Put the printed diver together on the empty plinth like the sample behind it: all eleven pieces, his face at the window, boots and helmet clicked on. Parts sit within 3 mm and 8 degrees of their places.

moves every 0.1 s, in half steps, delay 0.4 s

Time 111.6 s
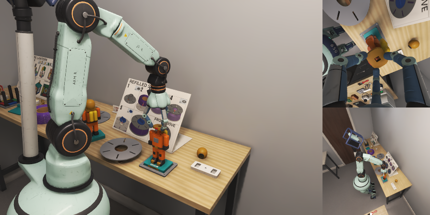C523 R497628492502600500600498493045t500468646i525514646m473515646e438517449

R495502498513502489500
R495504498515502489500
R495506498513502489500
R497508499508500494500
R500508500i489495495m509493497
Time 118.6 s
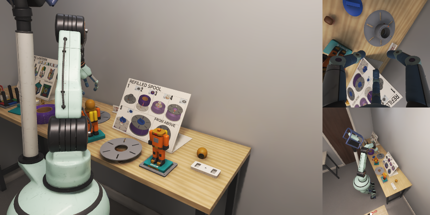C523 R394627586510594534556466576058t500463647i532519647m468518647e415532490

R452586437502484499500
R467580454502486499500
R481568474502490499500
R492544488
R498522496
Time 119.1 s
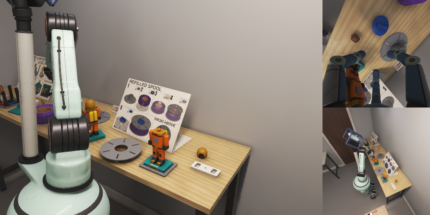C523 R377651564506592540540461583058t500463647i532519647m468518647e408532488

R502510499
R501504502
hold
R500500500
hold
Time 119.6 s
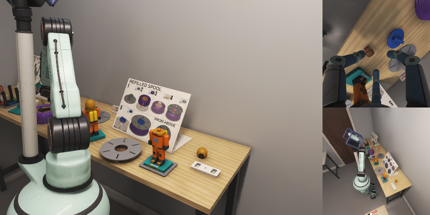C523 R374661560505591541536460585058t500463647i532519647m468518647e404536492

hold
R503516496t500505500i496497500m504498500
R504532494
R503540496t500505500i495497500m504498500
R501538497t500505500i495498500m504498500
R500534500t500505500i495498500m504498500
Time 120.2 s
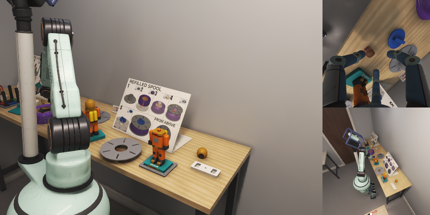C523 R374663560505591541536460584057t500464647i532518647m468518647e404537493

R500526500t500505500i495498500m504498500
R500514500498500501500t500505500i496497500m504498500
Rt500505500i496497500m504498500
Rt500505500i496497500m504498500
Rt500505500i495497500m504498500
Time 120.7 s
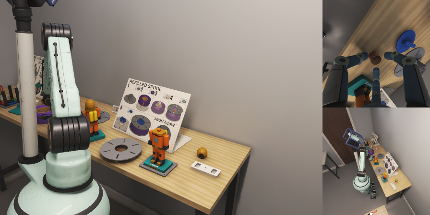C523 R375672559505591541536461584041t500472646i524514647m474515646e401542498

Rt500505500i495498500m504498500
Rt500505500i495497500m504498500
Rt500501500i499499500m501500500
Rt500503498i495497497m505497497
Rt500506497i490494495m509494496
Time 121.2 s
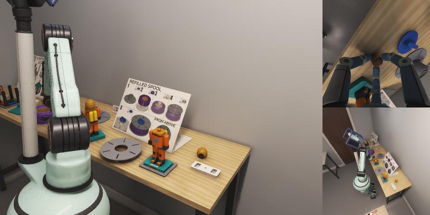C523 R375673559505592540536461585028t500479647i519511647m479512647e401542498

hold
Ri491496496m508495497
Rm508496497
R500496500
R500478500
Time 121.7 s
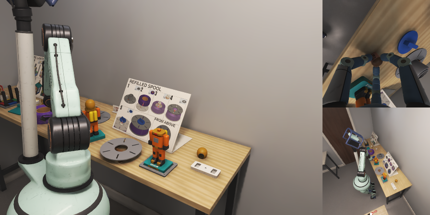C523 R375673559505592540536461585025t500481646i517509646m480511646e401542498

R504454503
R518430514497498499500
R534416526496498497500
R555408540495498498500
R571406550492496497500
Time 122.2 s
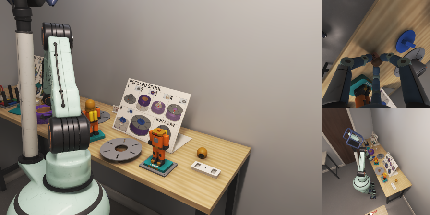C523 R375668559504592540536461585025t500481646i517509646m480511646e403539495

R579412558492494497500
R584418560493494499500
R593422551493496499500
R603426535493494499500
R610436507496494500500
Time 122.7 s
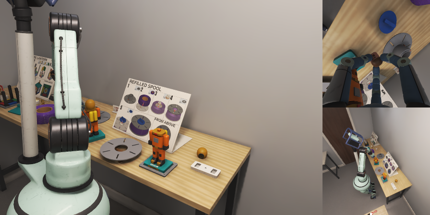C523 R390644571505593535533465588025t500481646i517509646m480511646e416530487

R612444480496494500500
R611456449496494500500
R604470426496492502500
R595482410496492502500
R589490400498494501500
